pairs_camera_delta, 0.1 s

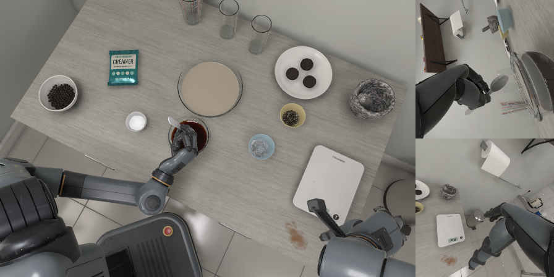R 284 170 620, 2 24 97, 95 -32 6, 96, tips 17 -13 122, 29 106 123, 6 107 125, -18 107 121. L -74 -24 946, -10 -91 39, -94 22 27, 0, tips 17 -40 123, 24 -55 124, 6 -53 123, -14 -43 57. Camera 1053, -1 -24 -97

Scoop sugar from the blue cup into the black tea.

R: position x=+1 y=+0 z=+0 | L: position x=+48 y=-2 z=-17 rotation rx=-3.0 ry=-2.7 rz=-0.5 thumb thumb_x=+1 thumb_y=-11 thumb_z=-4 index index_x=-1 index_y=+6 index_z=-2 middle middle_x=+0 middle_y=+6 middle_z=-3 ring ring_x=+0 ring_y=+0 ring_z=+0
